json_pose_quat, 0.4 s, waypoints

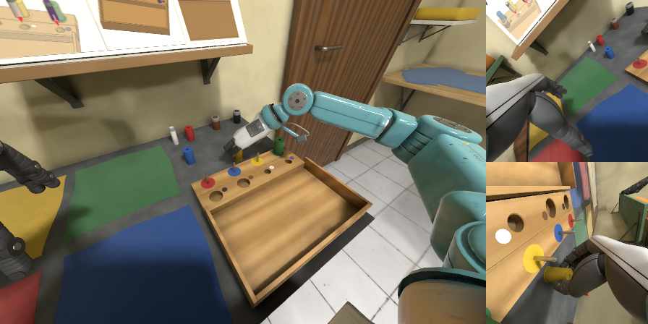R 606 -249 39, 57 2 -82, -4 100 0, 22, tips 16 26 125, 21 64 125, 4 62 126. L 461 105 187, 0 0 -100, -100 0 0, 96, tips 15 12 123, 21 -106 124, 4 -106 125. Base. Head -32 42. Camera 249 -44 360, 63 -39 -67, -53 -85 0
{"right": {"position": [0.606, -0.249, 0.039], "rotation": [0.300, -0.019, 0.954, 0.005], "gripper": 0.022, "thumb": [0.016, 0.026, 0.125], "index": [0.021, 0.064, 0.125], "middle": [0.004, 0.062, 0.126]}, "left": {"position": [0.461, 0.105, 0.187], "rotation": [0.000, 0.707, -0.707, 0.001], "gripper": 0.096, "thumb": [0.015, 0.012, 0.123], "index": [0.021, -0.106, 0.124], "middle": [0.004, -0.106, 0.125]}, "base": [0.000, 0.000, 0.000], "head": [-0.558, 0.734]}

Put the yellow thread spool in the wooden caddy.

{"right": {"position": [0.595, -0.254, 0.108], "gripper": 0.008, "thumb": [0.016, 0.036, 0.122], "index": [0.021, 0.059, 0.124], "middle": [0.005, 0.058, 0.125]}, "head": [-0.561, 0.733]}
